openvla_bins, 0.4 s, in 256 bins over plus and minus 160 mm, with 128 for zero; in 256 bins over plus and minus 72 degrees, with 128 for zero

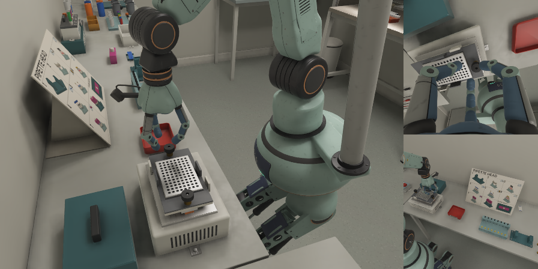R -91 9 705, -1 81 58, 49 -50 71, 38, tips 0 -27 146, 23 13 146, -23 14 146. Base. Camera 587, 0 -81 -59

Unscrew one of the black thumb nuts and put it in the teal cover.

136 131 142 128 142 138 69 128 128 128 128 128 128 128 128 128 128 128 128
